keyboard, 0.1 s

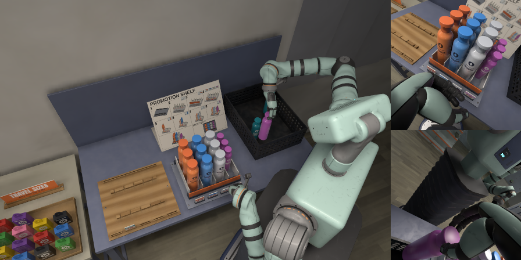R 335 1010 882, -1 100 0, 3 0 -100, 27, tips 13 19 104, 20 58 105, 5 59 105. L 193 1110 562, 60 61 52, 79 -55 -28, 13, tips 13 -27 104, 20 -52 106, 6 -52 105. Base. Camera 1348, -1 79 62, 100 1 0

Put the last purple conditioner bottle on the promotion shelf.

R> a14 r1 s22 q8 x15 L> x1
